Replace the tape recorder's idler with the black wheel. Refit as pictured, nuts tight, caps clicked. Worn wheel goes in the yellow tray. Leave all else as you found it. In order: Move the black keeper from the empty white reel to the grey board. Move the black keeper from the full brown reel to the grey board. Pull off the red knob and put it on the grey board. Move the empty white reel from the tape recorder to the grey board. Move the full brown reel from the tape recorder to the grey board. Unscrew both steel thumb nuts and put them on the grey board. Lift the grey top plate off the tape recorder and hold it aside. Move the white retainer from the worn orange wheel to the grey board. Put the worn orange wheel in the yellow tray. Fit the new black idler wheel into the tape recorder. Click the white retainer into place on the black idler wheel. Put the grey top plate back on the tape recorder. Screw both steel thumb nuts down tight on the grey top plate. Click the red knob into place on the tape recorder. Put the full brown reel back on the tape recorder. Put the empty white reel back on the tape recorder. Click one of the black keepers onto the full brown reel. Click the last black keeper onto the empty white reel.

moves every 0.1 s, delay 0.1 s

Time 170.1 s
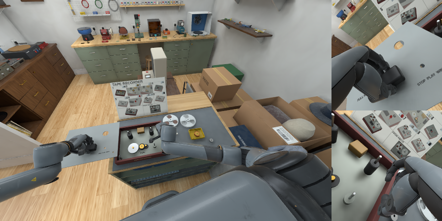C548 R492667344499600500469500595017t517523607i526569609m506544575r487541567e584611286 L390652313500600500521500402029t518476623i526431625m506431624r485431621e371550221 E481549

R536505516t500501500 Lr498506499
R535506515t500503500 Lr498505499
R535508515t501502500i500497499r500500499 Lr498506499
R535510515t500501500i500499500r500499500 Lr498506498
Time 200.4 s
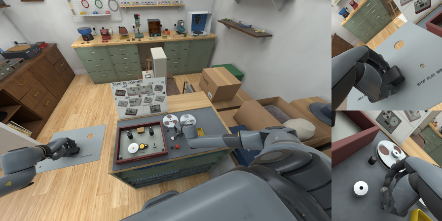C548 R519686357499600499469500595001t516532608i525556609m506544572r487540564e596592297 L368652308500600500521500402029t517476623i526431625m506431624r485431621e372547215 E481549

R498485499m500500497e504490505 Lr498506498
R492477496m500500497r500500497e503488507 Lr498506499
R483472492e501491506 Lr498506499
R472473487t503509496m500500497r500500497e495498507 Lr498506499
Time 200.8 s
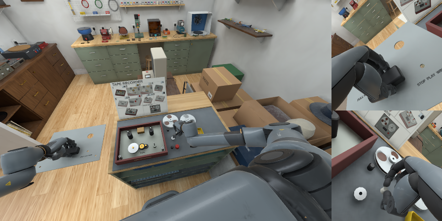C548 R515677355499600500469500595001t516532608i525555609m506544568r487540560e598588299 L368652308500600500521500402029t517476623i526431625m506431624r485431621e371547215 E481549

R464475483e488505509 Lr498506499
R459479481m500500497r500501498e483511510 Lr498506498
R457483481e478516510 Lr498506498
R457487480e474519509 Lr498506498
